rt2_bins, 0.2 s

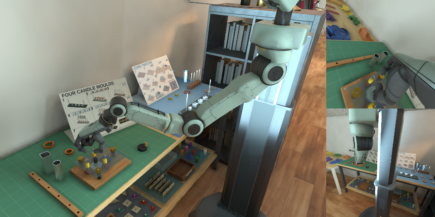R 644 -541 126, 10 2 -100, 52 -85 3, 17, tips 21 30 129, 23 80 131, 8 53 81, -13 49 73. Base. Camera 1155 209 821, -72 -51 -47, -59 81 3

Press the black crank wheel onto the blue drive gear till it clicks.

0 102 133 137 128 128 101 217 128 129 128 128 128 128 127 128 132 128 127 132 128 128 128
